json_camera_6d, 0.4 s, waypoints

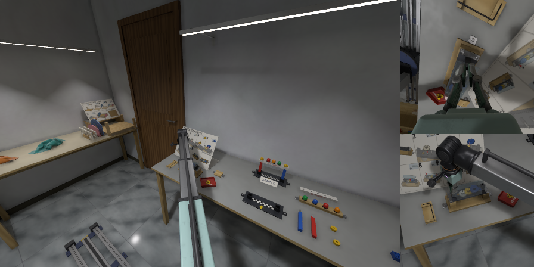R -140 206 1184, 0 92 40, 14 -40 91, 5. Camera 771, 0 -92 -40
{"arm": {"position": [-0.140, 0.206, 1.184], "rotation": [-0.990, -0.055, 0.133, 0.144, -0.396, 0.907], "gripper": 0.005}}

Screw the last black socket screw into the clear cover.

{"arm": {"position": [-0.141, 0.207, 1.183], "rotation": [-0.442, -0.357, 0.823, 0.897, -0.177, 0.405], "gripper": 0.000}}
